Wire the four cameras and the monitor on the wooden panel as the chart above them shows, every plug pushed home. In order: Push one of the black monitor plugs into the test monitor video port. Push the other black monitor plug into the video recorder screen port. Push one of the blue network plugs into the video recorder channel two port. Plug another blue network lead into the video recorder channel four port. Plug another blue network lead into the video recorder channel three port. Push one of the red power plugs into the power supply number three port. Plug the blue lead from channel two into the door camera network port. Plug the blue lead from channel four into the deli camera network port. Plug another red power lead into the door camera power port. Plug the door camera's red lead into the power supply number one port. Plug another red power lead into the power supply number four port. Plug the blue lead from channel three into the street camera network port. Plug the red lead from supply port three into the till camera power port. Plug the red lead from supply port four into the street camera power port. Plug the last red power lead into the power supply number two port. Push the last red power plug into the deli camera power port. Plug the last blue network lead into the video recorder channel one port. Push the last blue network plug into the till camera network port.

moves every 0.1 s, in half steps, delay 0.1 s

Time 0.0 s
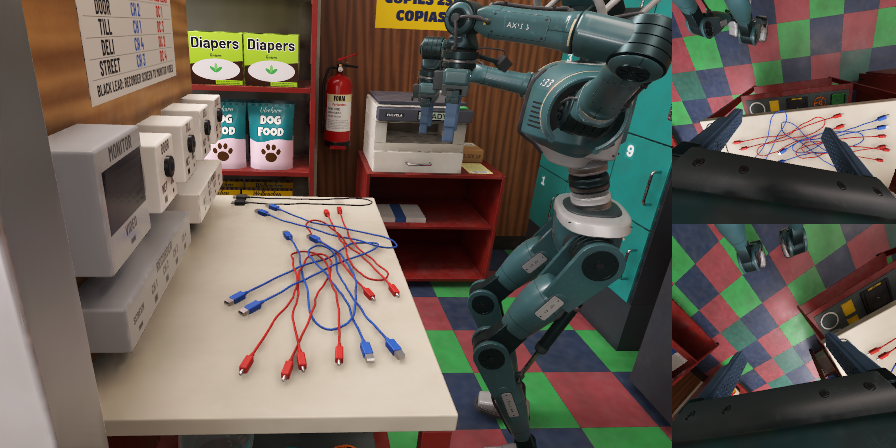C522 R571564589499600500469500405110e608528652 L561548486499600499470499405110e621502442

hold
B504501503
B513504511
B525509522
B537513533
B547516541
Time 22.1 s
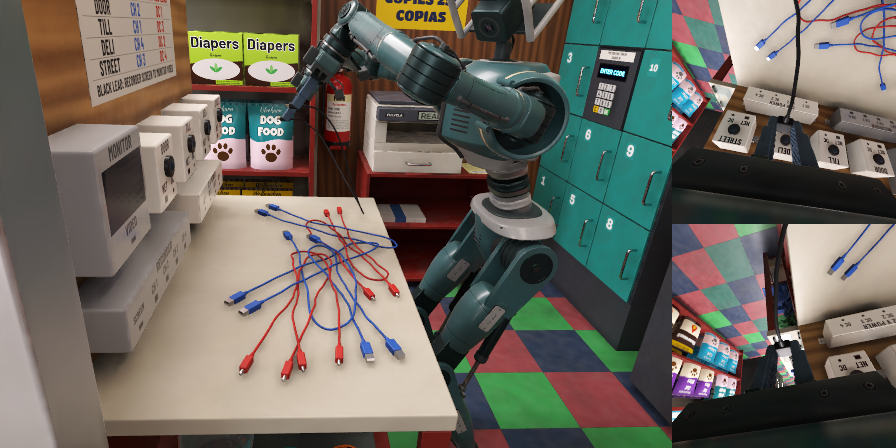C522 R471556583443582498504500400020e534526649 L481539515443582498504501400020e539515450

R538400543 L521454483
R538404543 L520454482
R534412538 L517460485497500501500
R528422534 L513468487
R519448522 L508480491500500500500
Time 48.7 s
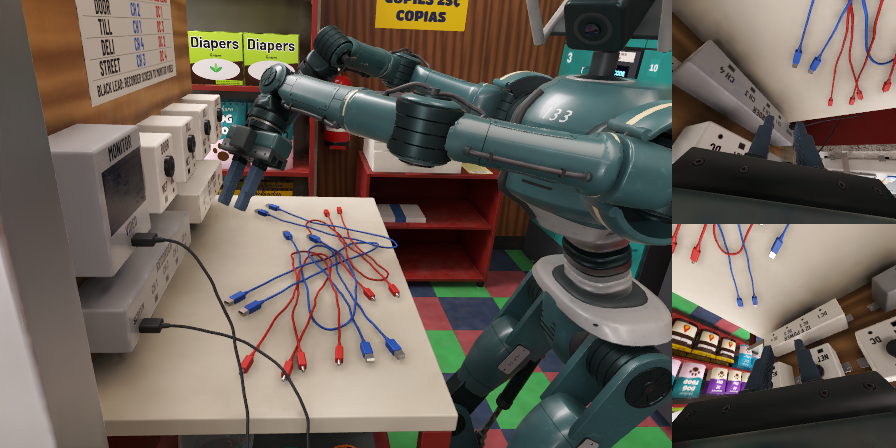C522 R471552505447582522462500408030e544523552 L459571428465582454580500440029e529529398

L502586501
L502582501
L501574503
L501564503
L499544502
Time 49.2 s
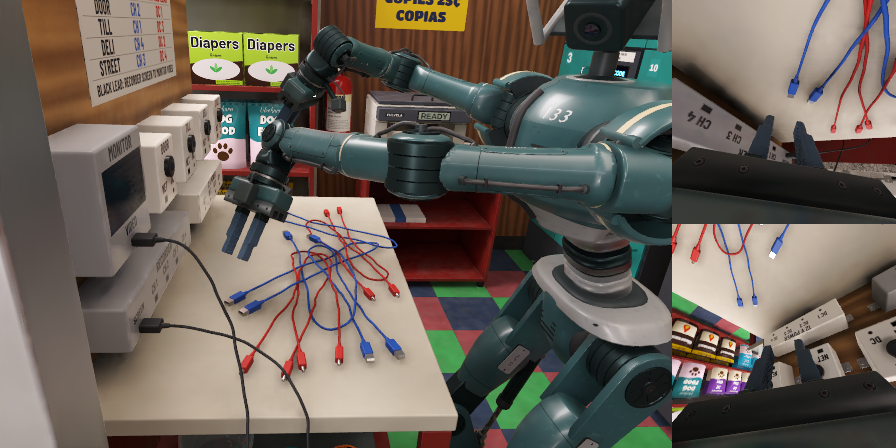C522 R471552505447582522461500408030e544523552 L459593429465582454580500439029e528541399

L500524500
hold
L500502500
hold
hold
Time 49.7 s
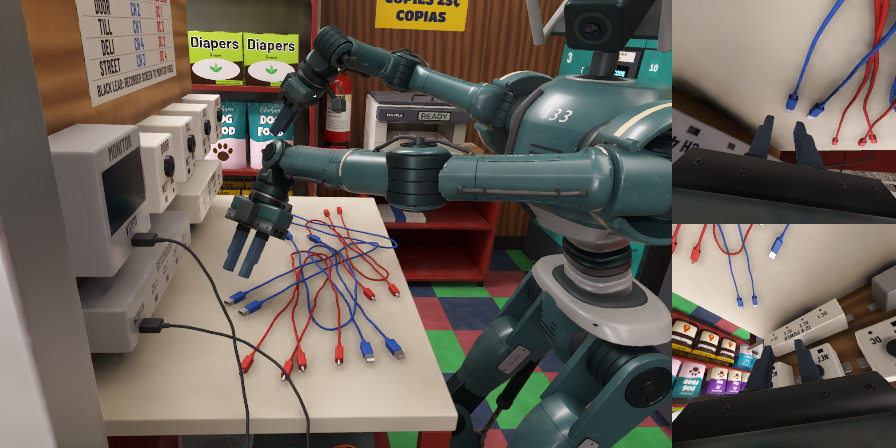C522 R471552505447582522461500408030e544523552 L459600429465582454579500439029e529544400

hold
L501510496
L502522489500498500500
L502528487
L502528489500498500500
L502530494
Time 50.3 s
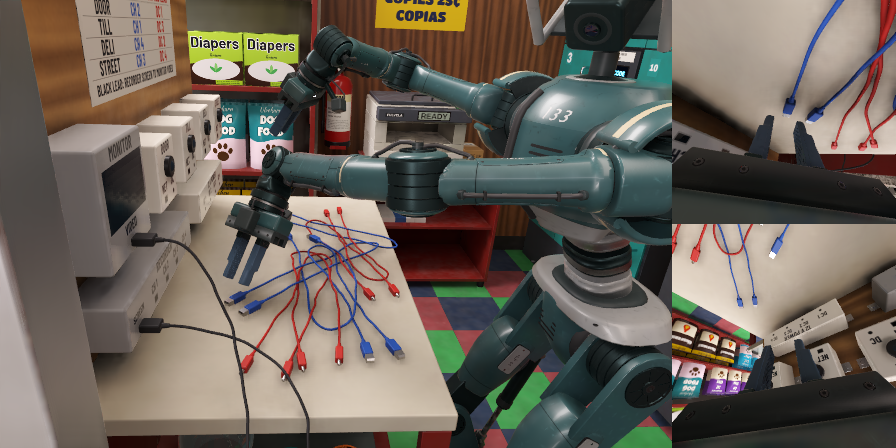C522 R471552505447582522462500408030e544523552 L459604427465582454580500440029e529546398

L501530498
L500524500
L500516500
L500510500
L500508500
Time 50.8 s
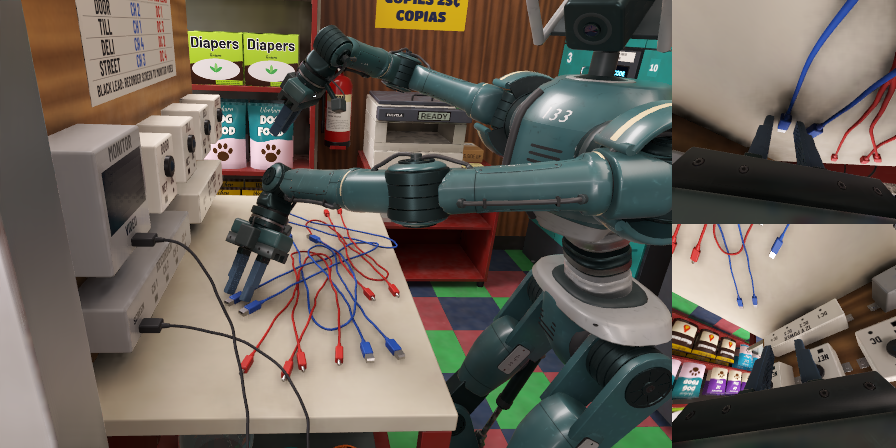C522 R471552505447582522461500408030e544523552 L459611426466582454580500440029e529550399

L500506500501500498471
hold
hold
hold
hold
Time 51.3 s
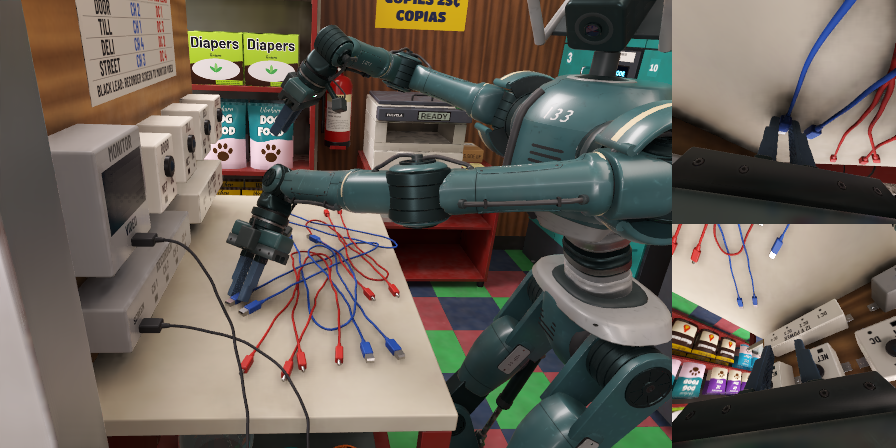C522 R472552505447582522462500408030e544523552 L460611426466582454580500441014e529550399

hold
hold
hold
L499500502
L497494501
L497474501500502500500
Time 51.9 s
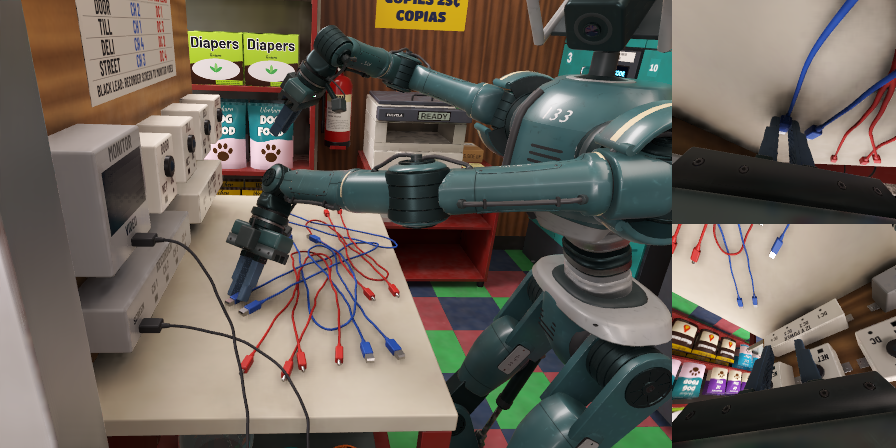C522 R471552505447582522461500408030e544523552 L459611426466582454580500440014e529550399

L497450498499506502500
L493430493499512502500
L487418487500520500500e491458457
L483418476501530498500e494458435
L483428461500538500500
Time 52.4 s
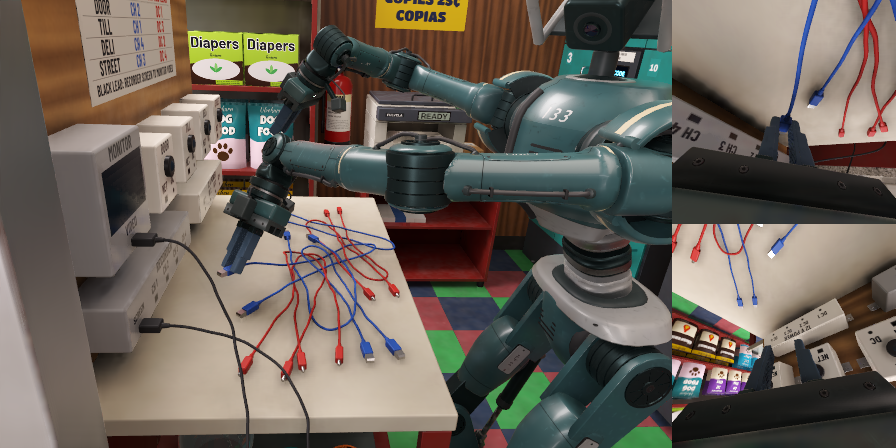C522 R471552505447582522462500408030e544523552 L457594425460582459572500431014e528542392

L484442453500548500500
L486456449500552500500
L490474447500556500500
L490488452500558500500
L487500462500552500500
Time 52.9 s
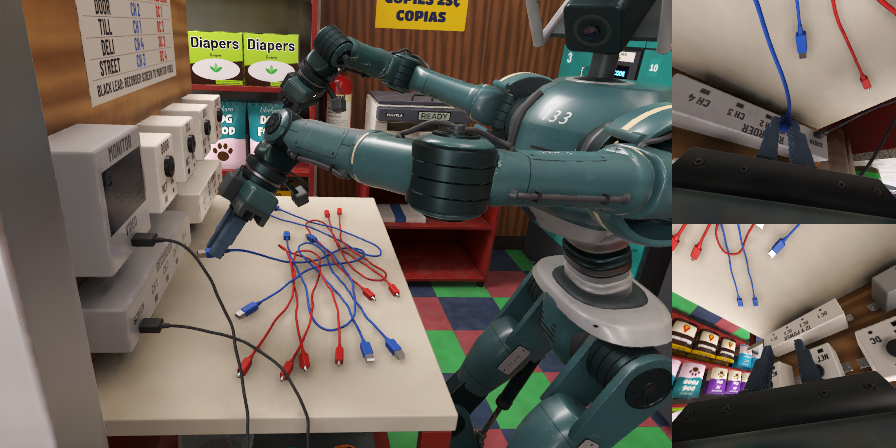C522 R471552505447582522462500408030e544523552 L453582410445582485526500403014e531534361

L485504473500542500500
L487506484500526500500
L491504492500514500500
L495502497
hold
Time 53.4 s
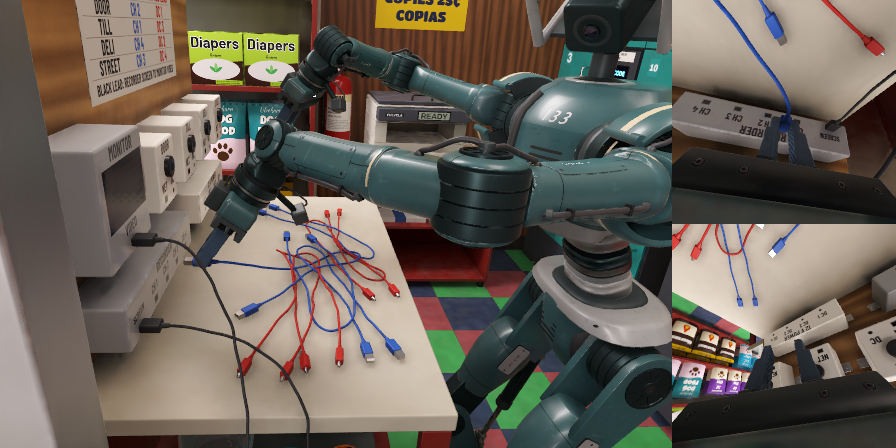C522 R471552505447582522461500408030e544523552 L450583406443582498503500400014e534535353

hold
hold
hold
hold
hold
L496512509
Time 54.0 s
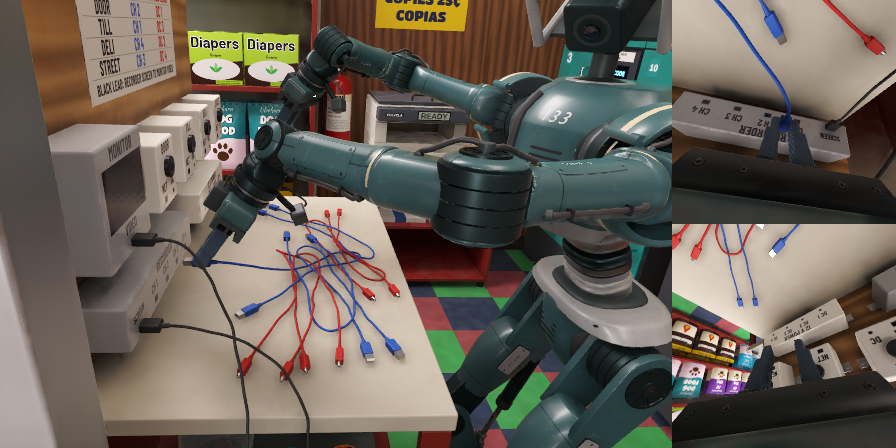C522 R471552505447582522461500408030e544523552 L450583406443582498503500400014e534535354

L489528519499500502500
L484544528499498502500
L478550531497498501500
L473536522
L472518510
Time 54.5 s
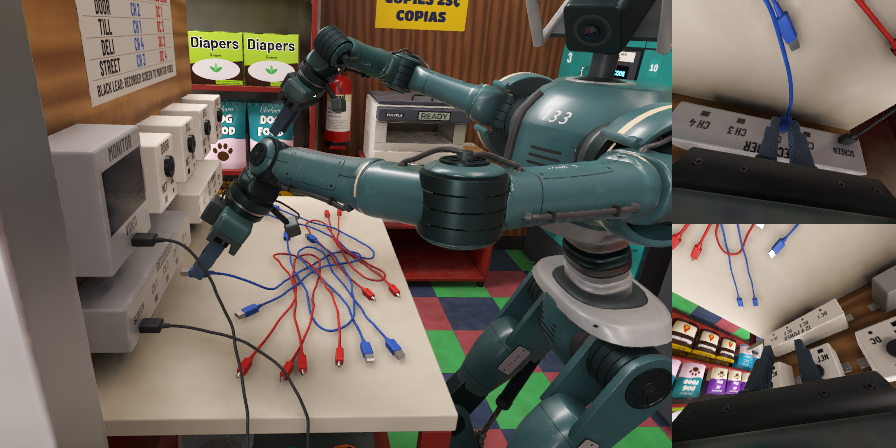C522 R471552505447582522461500408030e544523552 L447592411443582496504498400014e531539361

L474506502
L478500500
L486500500
L490500500
L493498500501500503500
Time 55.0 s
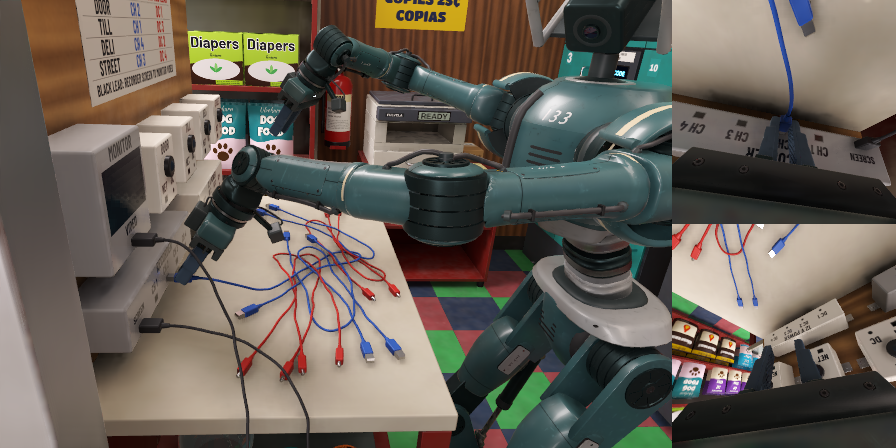C522 R471552505447582522461500408030e544523552 L441594412443582496504498400014e529541367

hold
L497498501
hold
L496498499
L490498500
L481498499
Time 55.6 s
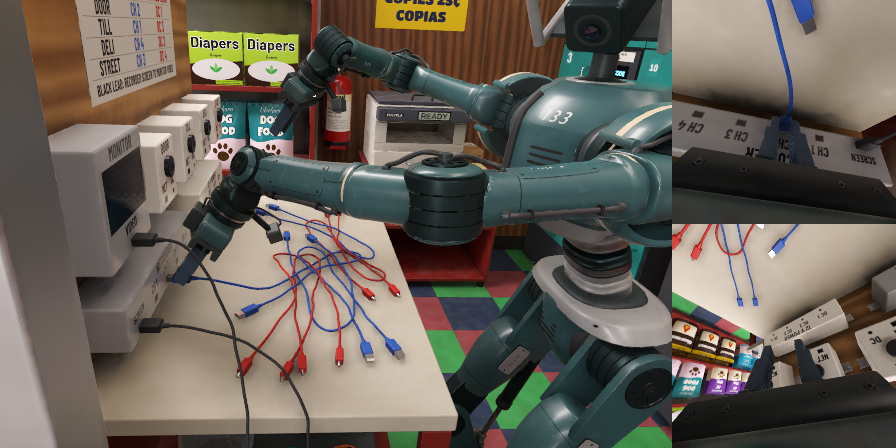C522 R472552505447582522461500408030e544523552 L440594412443582496504498400014e529541368

L478498500
L478500500
L478500500
hold
hold
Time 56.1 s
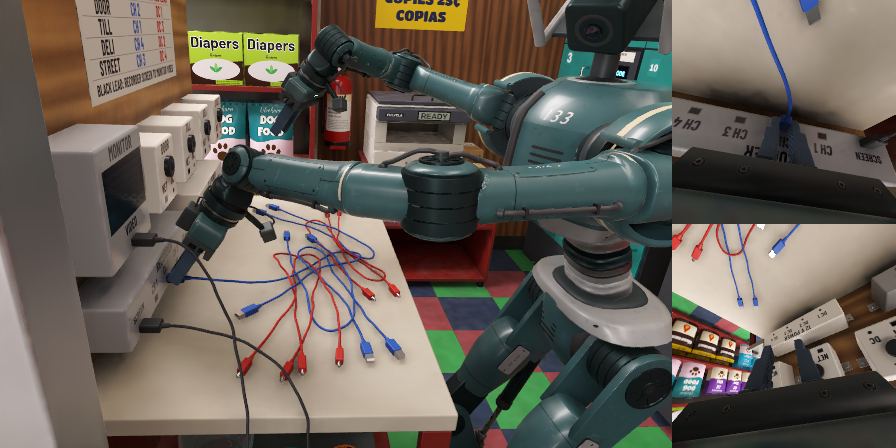C522 R472551505447582522462500408030e544523552 L438594412444583496504498400014e529542370

hold
L496500499
L503500499
L504500501
hold
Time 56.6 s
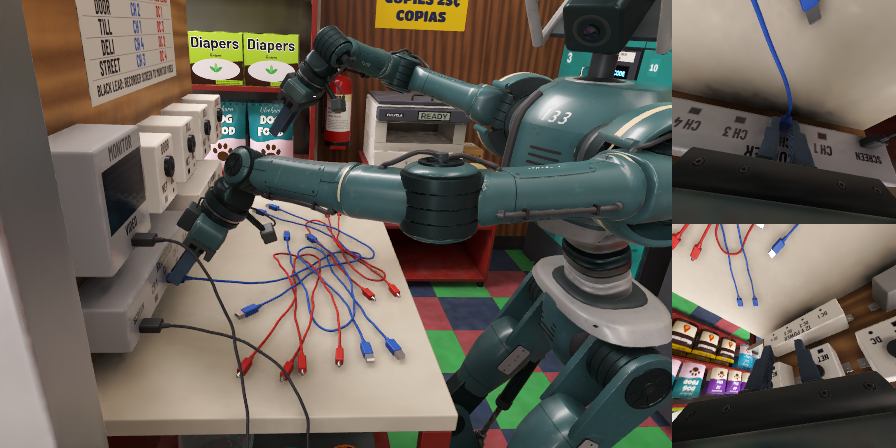C522 R471552505447582522461500408030e544523552 L438594412442582496504498400014e529542369

hold
L500498500500500500500
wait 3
L503498499500500500515
hold
hold
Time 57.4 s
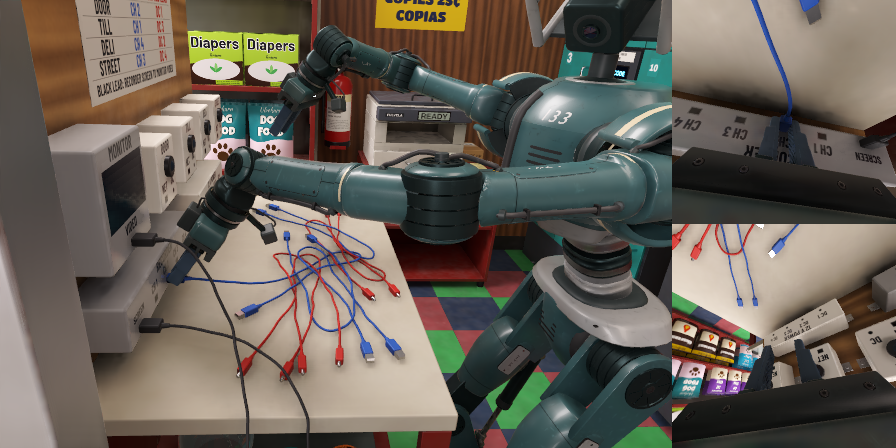C522 R471552505447582522461500408030e544523552 L438594412442582496504498400018e529542369

L498502499
R500504500500502500500 L500502500
R502510501500506500500 L504498501
R502522501500514500500 L509492501
R501546498500526500500 L514486500
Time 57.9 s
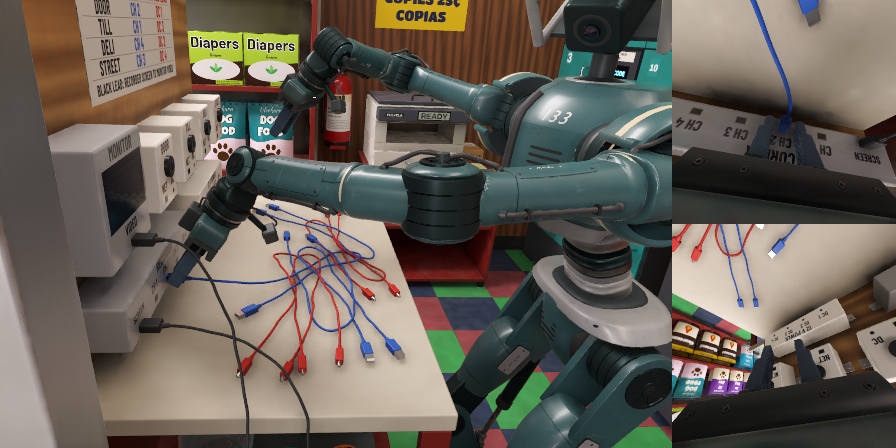C522 R472553505448582524458500409030e543524551 L439594412442582496504498400029e529541368

R502570494500536500500 L524480500
R504584488500542500500 L535472495
R507590483500548500500 L543466486
R513590477500552500500 L552464477503500499500
R517586475502552501500 L554468467
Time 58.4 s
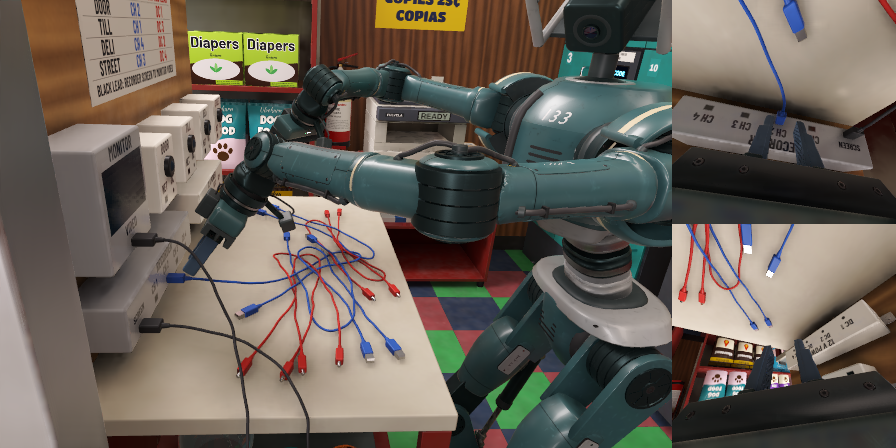C522 R473575502461582542427500432030e534532541 L448586410442581496504498400029e533536357

R517580475502548501500e468524444 L550478459
R515576479500540500500e475516451 L544486457
R510566485500526500500 L532494461
R508554491500516500500 L520498470
R503536495498508499500 L512500482501500498500
